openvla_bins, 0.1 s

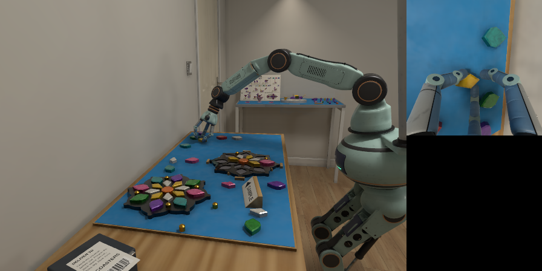R -13 12 1440, -41 90 10, -70 -39 61, 29, tips 0 -23 147, 18 10 145, -19 12 147. Base. Camera 433, -3 -96 -26

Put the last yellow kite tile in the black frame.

130 121 119 127 122 126 24 128 128 128 128 128 128 128 128 128 128 128 128
